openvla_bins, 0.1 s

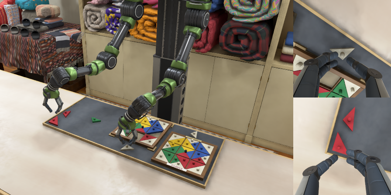R -545 75 1528, -3 88 47, 100 5 -3, 20, tips 0 -19 145, 12 18 146, -12 18 146. L -102 232 1361, -3 88 47, -100 -2 -2, 20, tips 0 19 145, 12 -18 147, -12 -18 147. Base. Camera 1809, 3 -88 -48

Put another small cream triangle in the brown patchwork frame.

128 128 128 128 128 128 40 128 128 128 128 128 128 128 128 128 128 131 130 128 128 128 23 128 128 128 128 128 128 128 128 128 128 128 128
